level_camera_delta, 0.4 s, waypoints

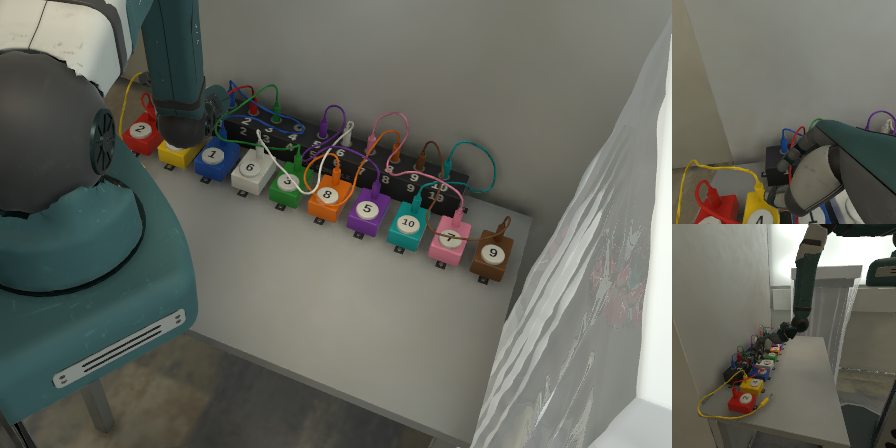R -191 802 966, -48 71 52, 72 -2 69, 13, tips 15 27 124, 15 67 126, 6 43 74. Base. Camera 1653, 7 75 66, 100 -9 0

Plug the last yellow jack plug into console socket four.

R440480450505475481498t501500500i500498499m500500499 B500500500
